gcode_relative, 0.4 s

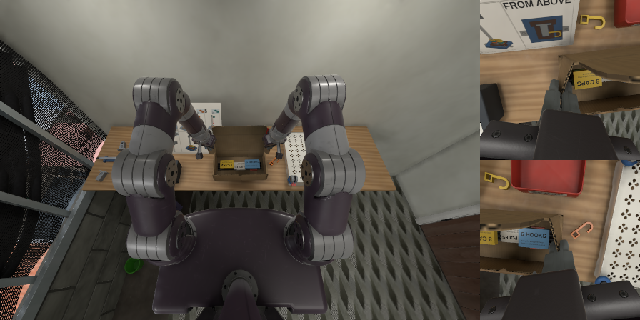R 503 -146 187, 27 6 -96, 27 -96 1, 2. L 501 154 184, 26 -7 -96, -28 -96 -1, 7. Base. Head 0 60. Camera 11 0 907, 50 0 -87, 0 -100 0

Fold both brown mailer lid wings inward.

T1 G91 G1 X-14.9 Y4.5 Z-7.1 A1.1 B-6.4 C-7.3 S0.2
T2 G91 G1 X-13.4 Y-5.6 Z-6.9 A-1.1 B-6.6 C7.5 S0.3
